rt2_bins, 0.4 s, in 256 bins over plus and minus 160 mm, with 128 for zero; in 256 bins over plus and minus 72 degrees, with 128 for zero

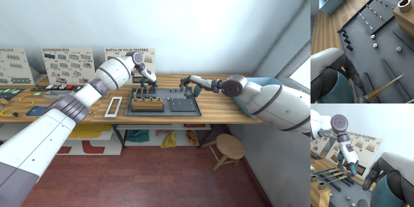R 728 -170 143, 14 52 -84, 84 39 38, 10, tips 24 37 133, 26 80 135, 8 54 93. L 900 55 51, 16 17 -97, -5 98 17, 11, tips 24 -36 133, 26 -81 135, 9 -54 93. Base. Head 0 45. Camera 231 0 545, 71 0 -71, 0 -100 0

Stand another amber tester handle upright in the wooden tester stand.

0 128 128 128 128 128 128 234 128 128 128 128 128 128 128 128 128 130 131 113 128 128 128 231 128 128 128 128 128 128 128 128 128 128 128 128 128 128
